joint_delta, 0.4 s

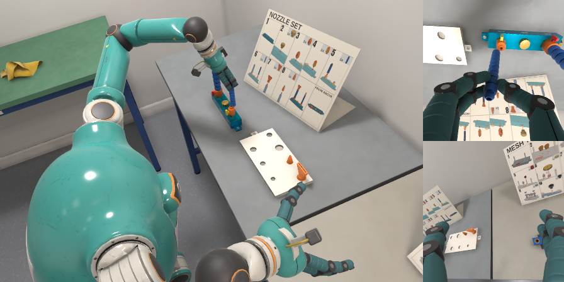R joints 25 79 51 139 -90 89 -26, 387 -320 329, 83 25 -50, 2 -91 -42, 126, tips 0 -75 146, 12 74 147, -12 74 147. L joints 92 93 -52 118 -86 87 140, 471 315 194, 34 0 -94, 0 100 0, 7, tips 0 12 144, 12 -12 146, -12 -13 146. Torso joints 448. Base. Camera 175 -558 885, 15 68 -72, 92 -36 -14

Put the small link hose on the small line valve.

R500499500499499500499500 L455543500481542440446493t500472484i500524488m500525487 B500500500
